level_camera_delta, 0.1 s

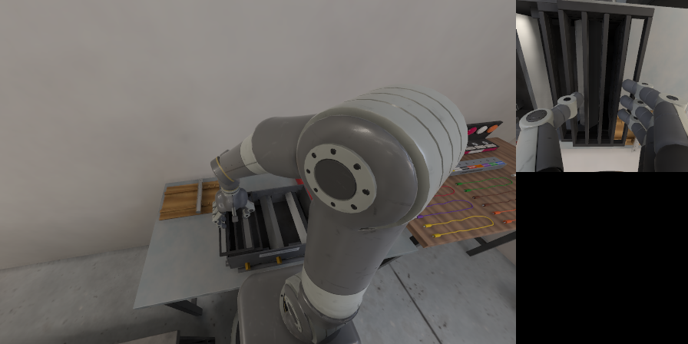R -98 629 358, -4 100 -1, -98 -4 -17, 64, tips 0 -45 176, 30 43 178, 0 43 178, -30 42 178. Base. Camera 788, 0 72 70, 100 0 0

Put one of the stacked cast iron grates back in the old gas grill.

R500512500500500500501t500500500i500500500m500501500r500500500 B500500500
